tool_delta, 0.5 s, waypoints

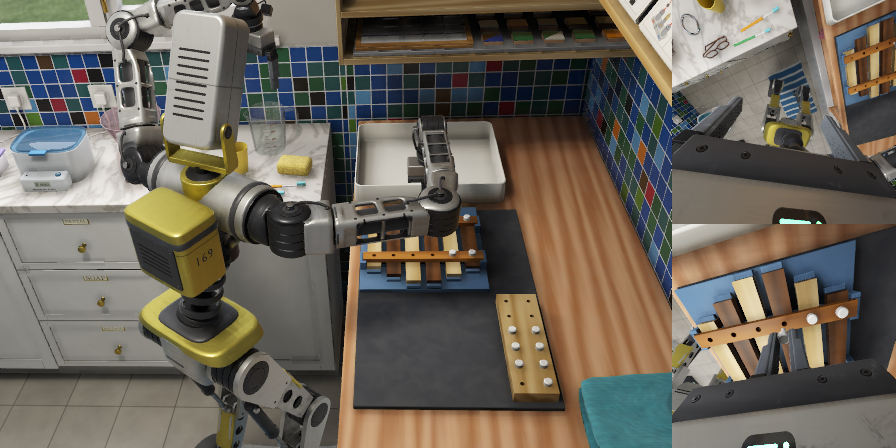R 177 1025 1434, 0 100 0, 100 0 -6, 14. L -228 705 1515, 0 100 0, 79 0 -62, 110. Base. Camera 1132, -3 60 80, 100 6 0

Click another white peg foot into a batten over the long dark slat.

R501501510500500501486 L501500500 B501500500
